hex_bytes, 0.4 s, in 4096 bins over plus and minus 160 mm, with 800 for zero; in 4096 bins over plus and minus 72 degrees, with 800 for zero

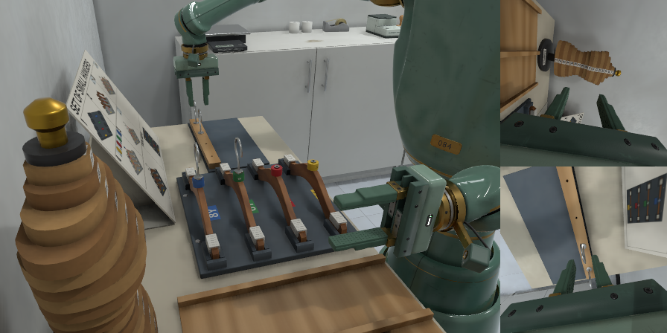R -141 369 1036, 0 100 1, -96 0 -29, 30. L 116 298 392, -96 0 -27, 0 -100 0, 52. Base. Camera 487, 0 49 87, 100 0 0

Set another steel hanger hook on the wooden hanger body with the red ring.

8118038A17F780B800B9780080080080080080086B800800800
